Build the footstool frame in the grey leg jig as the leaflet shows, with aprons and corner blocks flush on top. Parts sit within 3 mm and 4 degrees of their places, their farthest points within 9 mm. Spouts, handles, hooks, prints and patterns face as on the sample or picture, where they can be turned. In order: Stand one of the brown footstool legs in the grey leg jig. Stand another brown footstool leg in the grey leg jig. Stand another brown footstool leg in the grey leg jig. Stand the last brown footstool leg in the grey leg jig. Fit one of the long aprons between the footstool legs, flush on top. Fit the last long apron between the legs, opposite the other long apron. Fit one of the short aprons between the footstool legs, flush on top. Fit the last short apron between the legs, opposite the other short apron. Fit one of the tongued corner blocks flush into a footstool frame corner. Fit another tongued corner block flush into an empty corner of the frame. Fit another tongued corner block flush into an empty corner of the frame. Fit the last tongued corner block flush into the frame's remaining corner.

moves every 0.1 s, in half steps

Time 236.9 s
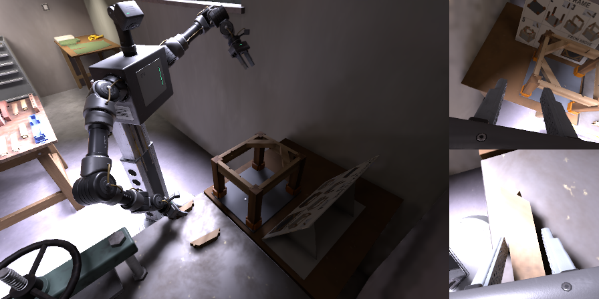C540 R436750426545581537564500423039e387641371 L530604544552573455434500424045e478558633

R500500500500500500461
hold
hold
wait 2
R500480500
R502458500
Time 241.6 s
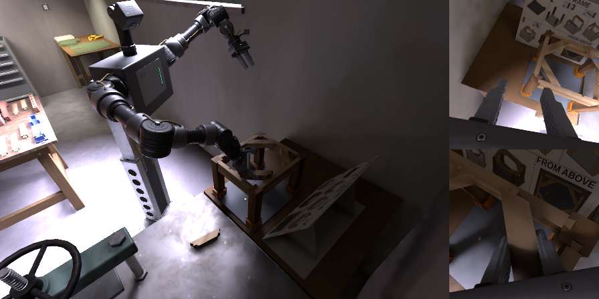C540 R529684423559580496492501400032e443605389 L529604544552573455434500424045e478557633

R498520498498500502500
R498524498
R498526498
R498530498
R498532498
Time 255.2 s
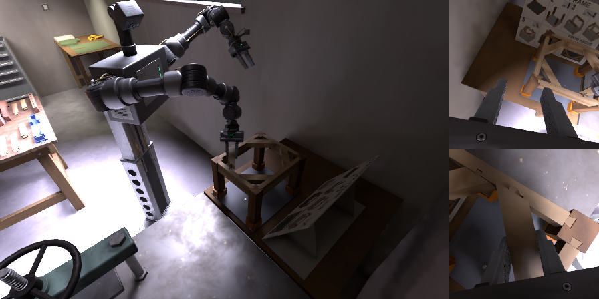C540 R502682452497590457400500508032e468583449 L530605544552573456434500424045e478557634

hold
R500502502
R496504502
R496508500
R496510500
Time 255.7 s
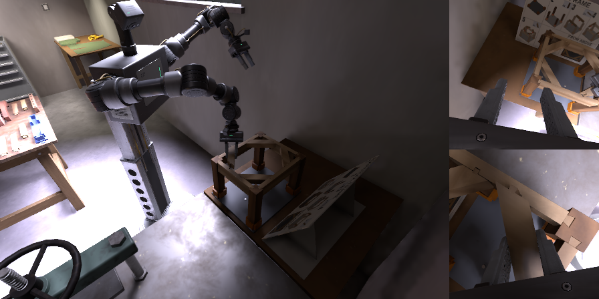C540 R501683453497590457400500508032e468583449 L530605544552573455434500424045e478557634

R498512498
R500510500
R500512500
R500516500
R500520500
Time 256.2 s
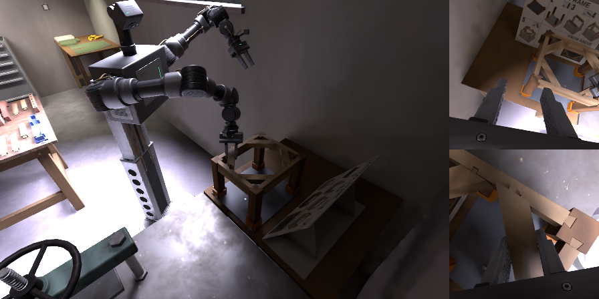C540 R501684453498590456400502508032e468585450 L529604544552573455434500424045e478557634

R498524500
R498526500
R498526502
R498530502
R498534500
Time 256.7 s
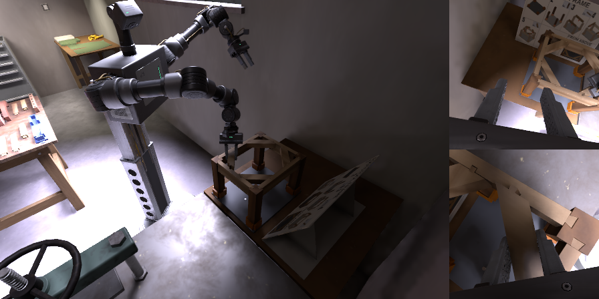C540 R501686453498590456400502508032e469586450 L529604544552573455434500424045e478557634

R502502498502500502500
hold
R502496498
hold
hold
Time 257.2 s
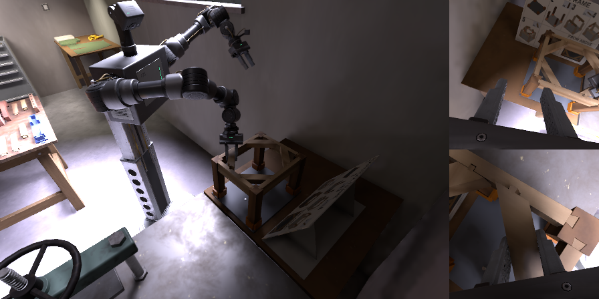C540 R501686453498590457400502508032e469586449 L530605544552573455434500424045e478558634

hold
R498498502504500504500
R496502502
R496508502504498504500
R496512502504498504500
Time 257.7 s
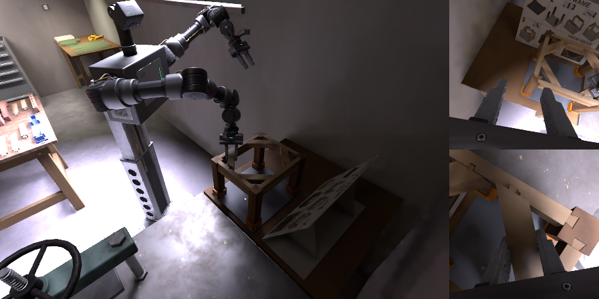C540 R501686453498590457400501508032e469586449 L530604544552573455434500424045e478557634

R496516502
R496522502
R496526502506498506500
R496532502
R496536502506498506500
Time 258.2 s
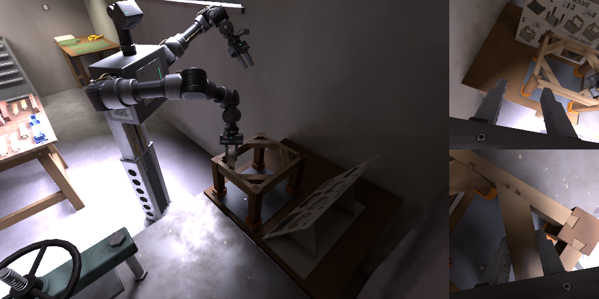C540 R501687453497591458400500508032e469587449 L529604544552573455434500424045e478557634

R496538502
R496538502
R496538502
R494538502
R494540502
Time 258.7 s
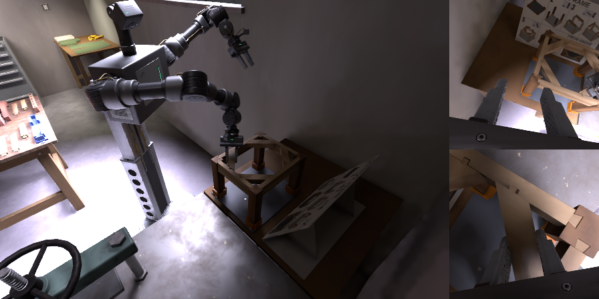C540 R501690453497591458400500508032e469589450 L529604544552573455434500424045e478558634

R494538502
R494538502506498504500
R494538502
hold
hold
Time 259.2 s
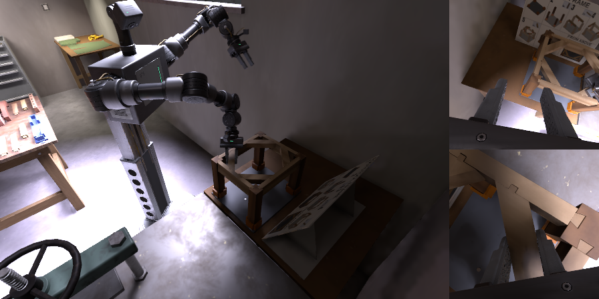C540 R501691453496591458400500508032e469591450 L529604544552573455434500424045e478557634

hold
R496522502
R498508502504500504500
R498504502
R498500502504500504513
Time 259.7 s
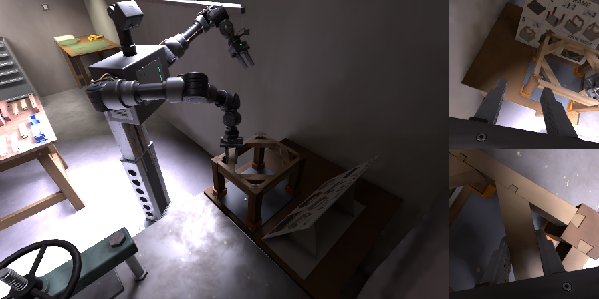C540 R501691453496591458400499508032e469590449 L530605544552573455434500424045e478558634

hold
R498498502
hold
R500500500500500500500
hold
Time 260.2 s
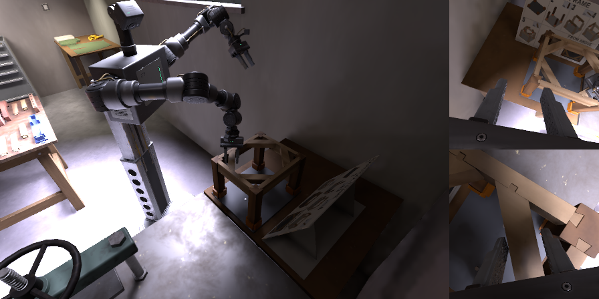C540 R501691453495591459400498508045e469590449 L530604544552573455434500424045e478557634

R498500500
hold
hold
hold
R500482500
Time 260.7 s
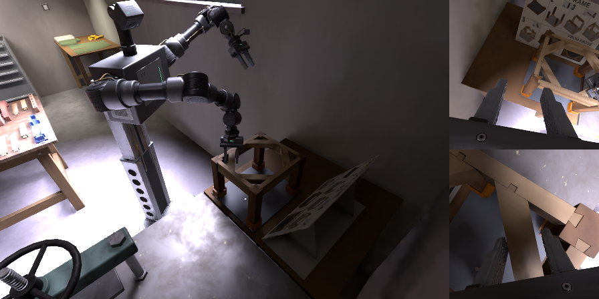C540 R501691453495591459400498508045e469590449 L530604544552573455434500424045e478557634

R498460502
R486434503
R466424504500500500525e487428479
R440424499e479408477 L498500500
R416432497e476412471
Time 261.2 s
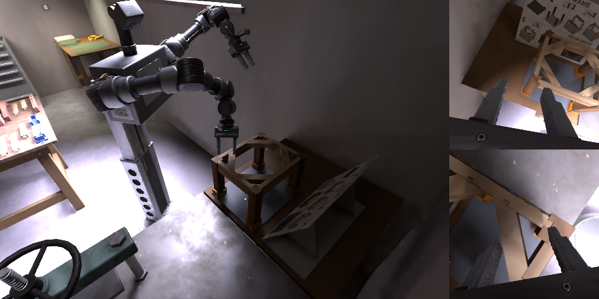C540 R493675454496591459400499507069e467576446 L530605544552573455434500425045e478557634

R408444493e474424468
R416456493e475432479
R434470494e479446487
R454478495
R474490499
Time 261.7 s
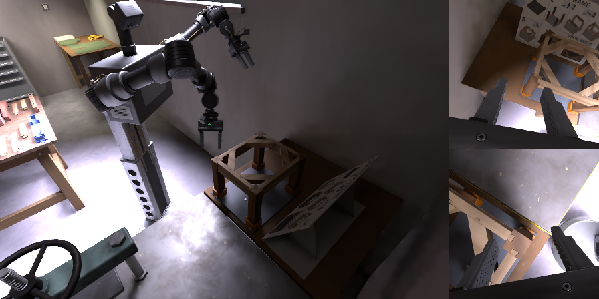C540 R477666452496591459400499507070e461561441 L529605544552573455434500424045e478558634

R490496499
hold
hold
hold
hold
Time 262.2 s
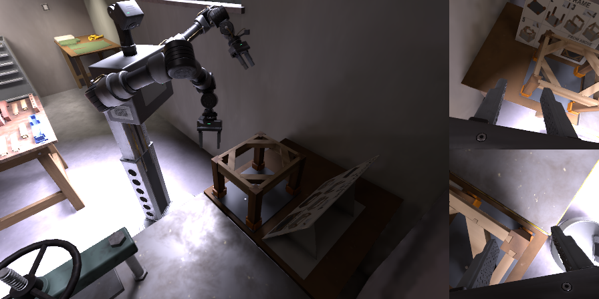C540 R476666452495591459400498508070e461561440 L530605544552573455434500424045e478557634

hold
hold
hold
hold
hold
